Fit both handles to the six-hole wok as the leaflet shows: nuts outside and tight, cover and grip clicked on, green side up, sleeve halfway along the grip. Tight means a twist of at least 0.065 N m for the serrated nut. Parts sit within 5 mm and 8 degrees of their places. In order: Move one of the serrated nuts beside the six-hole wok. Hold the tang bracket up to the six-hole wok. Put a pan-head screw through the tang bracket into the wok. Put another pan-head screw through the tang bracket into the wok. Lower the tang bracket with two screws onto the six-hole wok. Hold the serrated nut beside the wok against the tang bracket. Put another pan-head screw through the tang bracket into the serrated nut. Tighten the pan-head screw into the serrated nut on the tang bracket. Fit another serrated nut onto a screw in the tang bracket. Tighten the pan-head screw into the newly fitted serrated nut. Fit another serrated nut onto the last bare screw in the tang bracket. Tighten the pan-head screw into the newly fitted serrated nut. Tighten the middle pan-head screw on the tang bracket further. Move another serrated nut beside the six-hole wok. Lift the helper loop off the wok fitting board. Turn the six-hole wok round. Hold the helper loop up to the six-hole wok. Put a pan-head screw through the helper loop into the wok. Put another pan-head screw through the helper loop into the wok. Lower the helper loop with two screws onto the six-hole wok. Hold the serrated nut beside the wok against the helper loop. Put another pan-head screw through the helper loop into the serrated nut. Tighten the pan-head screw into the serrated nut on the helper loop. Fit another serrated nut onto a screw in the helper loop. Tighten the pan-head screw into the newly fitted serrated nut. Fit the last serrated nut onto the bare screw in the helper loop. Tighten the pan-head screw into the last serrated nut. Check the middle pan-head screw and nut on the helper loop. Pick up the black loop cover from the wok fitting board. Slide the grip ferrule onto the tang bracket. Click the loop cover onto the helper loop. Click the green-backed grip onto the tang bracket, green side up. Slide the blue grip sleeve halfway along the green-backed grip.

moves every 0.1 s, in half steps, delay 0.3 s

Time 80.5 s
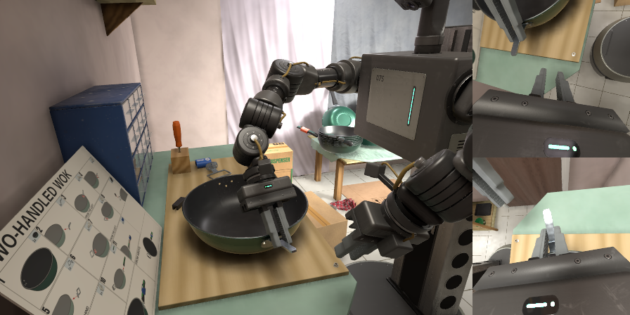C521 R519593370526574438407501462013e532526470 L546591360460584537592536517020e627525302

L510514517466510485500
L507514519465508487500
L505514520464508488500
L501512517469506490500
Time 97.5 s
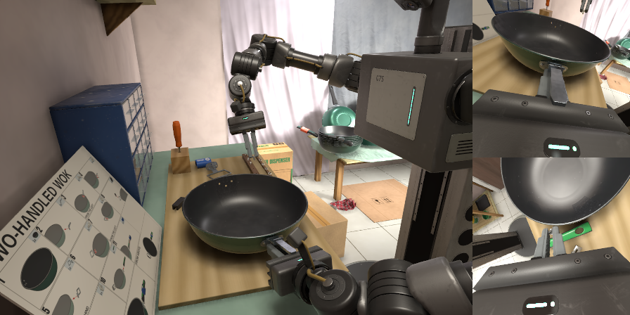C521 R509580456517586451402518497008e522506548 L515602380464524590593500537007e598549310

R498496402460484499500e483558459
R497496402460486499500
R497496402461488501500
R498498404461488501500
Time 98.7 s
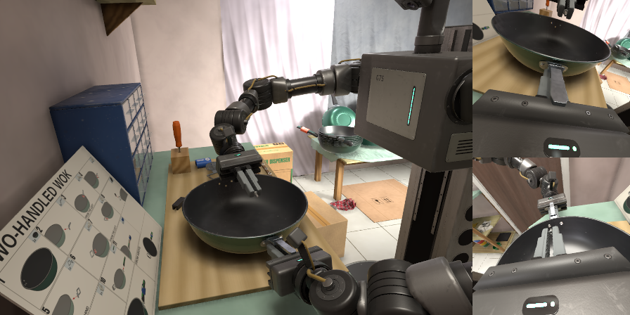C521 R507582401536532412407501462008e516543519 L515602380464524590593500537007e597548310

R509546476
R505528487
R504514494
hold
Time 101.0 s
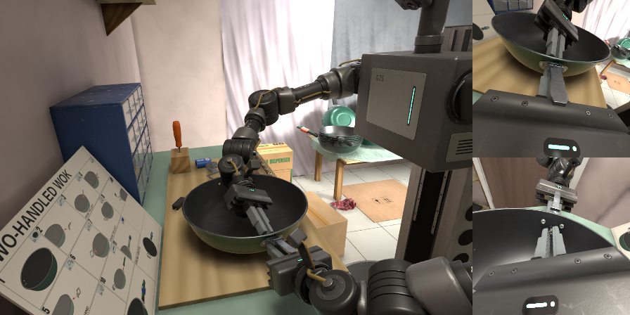C521 R513598386535532412425454453008e520552501 L515602380464524590593500537007e597548310

hold
R501500497
R502502495
R504502494
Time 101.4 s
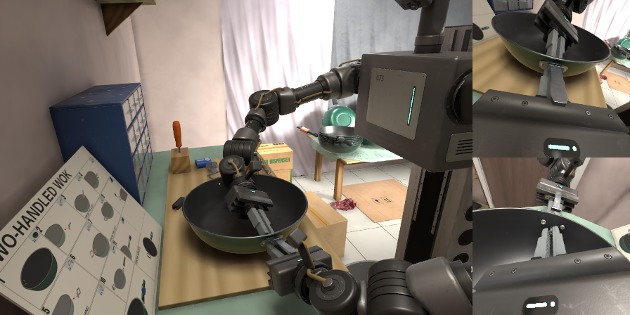C521 R513599385535532412425453453008e520552501 L515602380464524590593500537007e597548310

R502502495
R502500495
R502502495
hold
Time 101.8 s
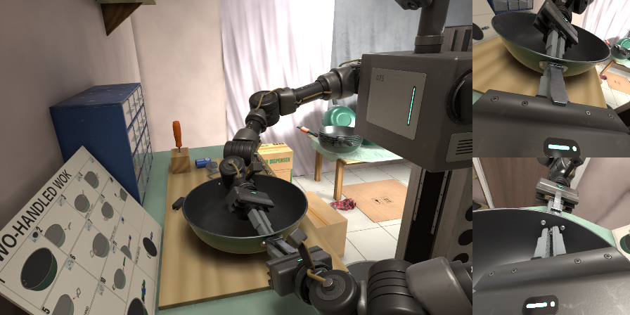C521 R513599384535532412425453453008e520552500 L515602380464524590593500537007e597548310

R502500499
hold
hold
R502500499
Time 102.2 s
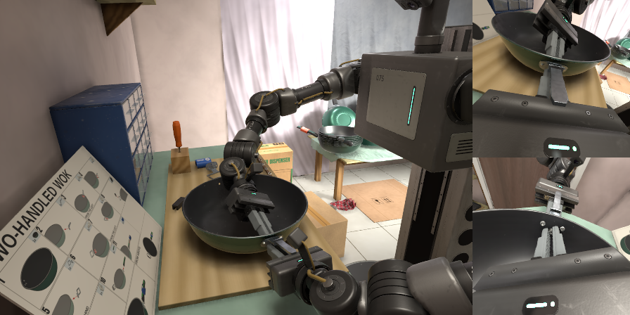C521 R513599384535532412425453453008e521553499 L515602380464524590593500537007e598548310

hold
hold
R503500497
hold
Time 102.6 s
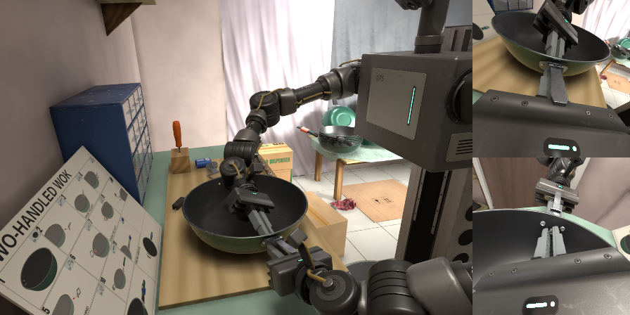C521 R513599384535532412425453453008e521552499 L515602380464524590593500537007e598548310

hold
hold
R500500500486488531500
R500500500473478561500
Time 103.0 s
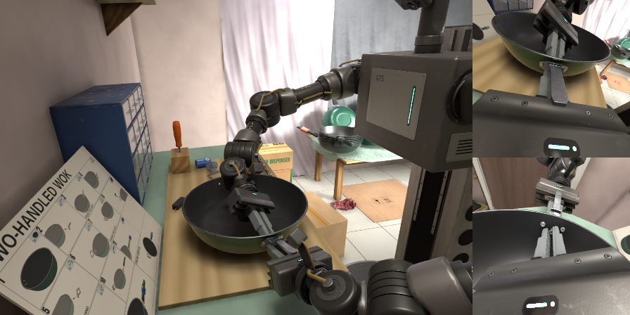C521 R514599383535532412425453453008e521553499 L515602380464524590593500537007e598548310

R502500499467472577500
R502500499468472579500
R502500499468472579500
R502500499470472573500
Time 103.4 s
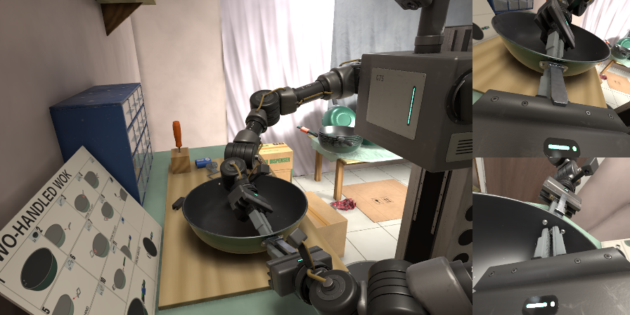C521 R514599383535531412446430453008e521551498 L515602380464524590593500537007e598548310

R502500499480482547500
hold
hold
hold
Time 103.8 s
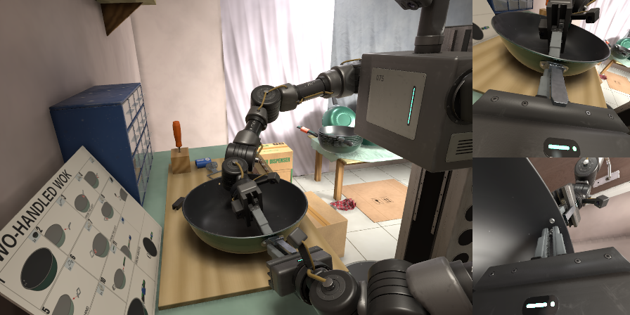C521 R514599383536532412499406465008e521548496 L515602380464524590593500537007e598548310

R499500498517514461500
R499500498534528420500
R500500500542536399500
R500500500542538399500
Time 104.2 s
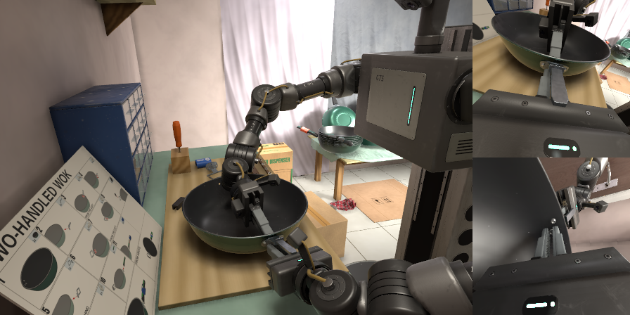C521 R514599383536532412500406466008e521547495 L515602380464524590593500537007e598548310

R502500499543538398500
R502500499543536398500
R502500499542536399500
R501500497542536401500
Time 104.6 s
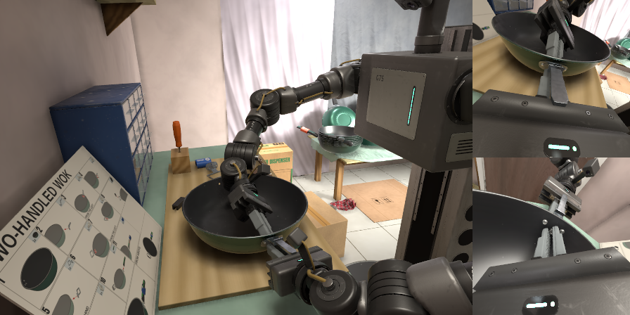C521 R514599383535532412435440453008e521551498 L515602380464524590593500537007e598548310

R499500498542538399500
R501500497542536401500
R502500499542536401500
R502500499543536398500
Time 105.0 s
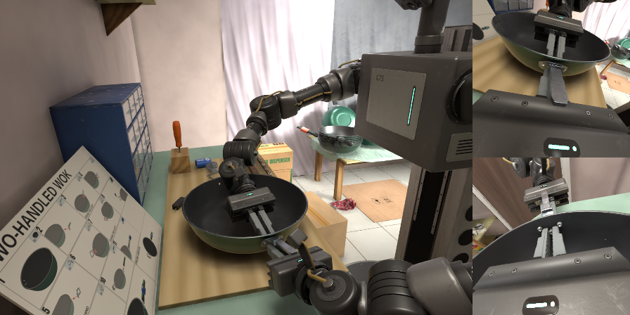C521 R514599383536532412407512466008e521555499 L515602380464524590593500537007e598548310

R502500499542538399500
R501500497542538401500
R501500497542536401500
R501500497539534407500
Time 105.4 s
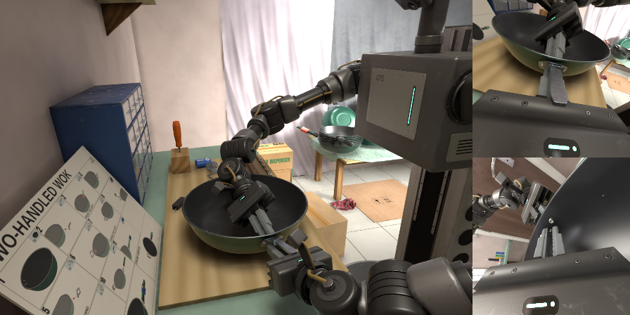C521 R514599383536532412435576501008e523560499 L515602380464524590593500537007e598548310

R502500499524522438500
R502500499511508475500
hold
R501500497500500500500
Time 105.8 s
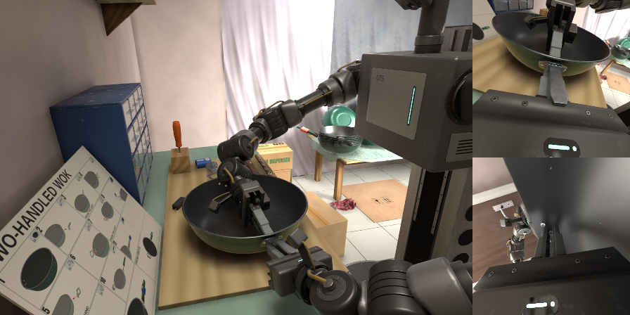C521 R514599383535532412499594534008e525565497 L515602380464524590593500537007e598548310

hold
R500500500
R498498505500500500500
R499498507
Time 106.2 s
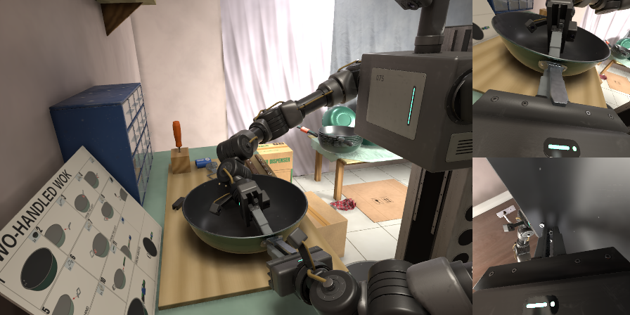C521 R514599383536532412504593536008e525565497 L515602380464524590593500537007e598548310

R498498505
hold
hold
hold
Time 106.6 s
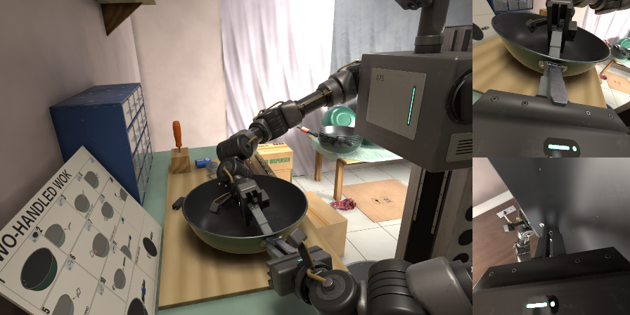C521 R513599384536532412504593536008e525566497 L515602380464524590593500537007e597548310

R503500497
R504502494496498506500
R502502495483486539500
R501500497468472574500
R502500499460466595500
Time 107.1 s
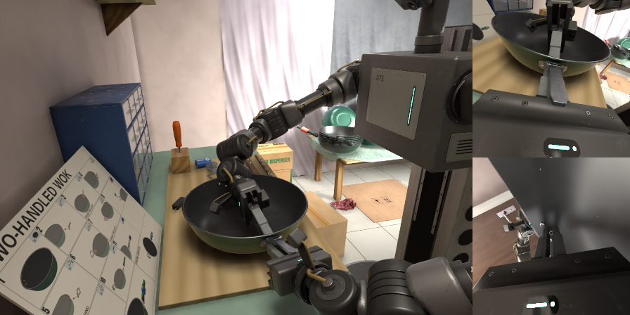C521 R514599384536532412504593536008e525566497 L515602380464524590593500537007e597548310

R502500499458464601500
R502500499458464601500
R502500499458464599500
R502500499456464600500
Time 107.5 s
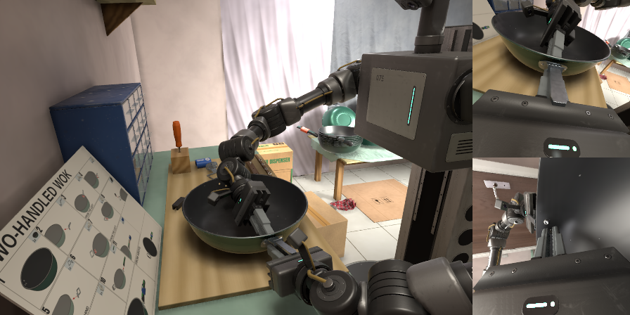C521 R513599383535532412451587512008e524563498 L515602380464524590593500537007e598548310

R502500499458464599500
R502500499459464598500
R502500499459464598500
R504500498458462601500
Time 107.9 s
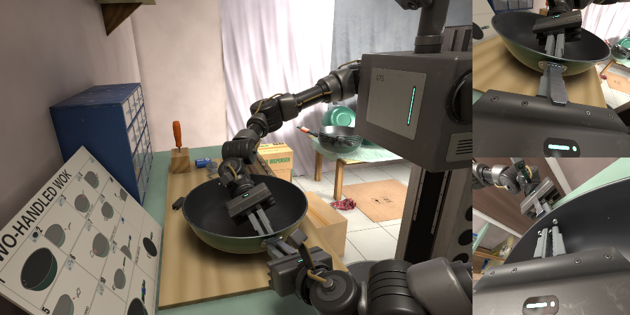C521 R513599383535531412409532475008e522558500 L515602380464524590593500537007e598548310

R504500498458462601500
R504500498458464599500
R502500499458464599500
R501500497458464599500
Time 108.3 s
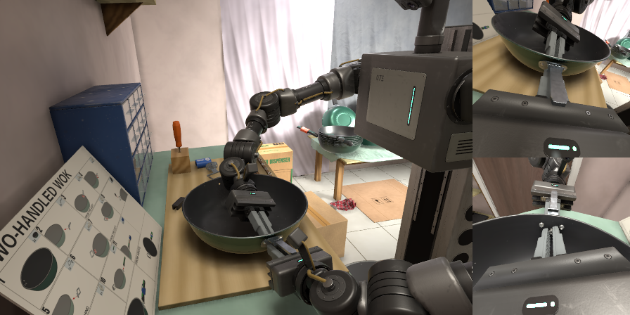C521 R513599384535532412422458453008e521553499 L515602380464524590593500537007e598548310

R501500497461466593500
R501500497475478560500
R502500499491490524500
hold
